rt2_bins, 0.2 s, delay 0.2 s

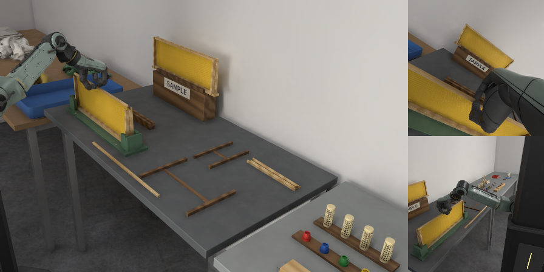R -25 560 174, 2 15 -99, 30 94 15, 0, tips 22 44 129, 25 66 131, 8 54 76, -14 51 67. Base. Camera 1278 -399 779, -55 70 -46, 77 63 4

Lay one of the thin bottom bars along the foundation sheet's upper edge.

0 128 127 126 128 128 128 254 128 128 128 128 128 128 128 128 128 128 128 128 128 128 128
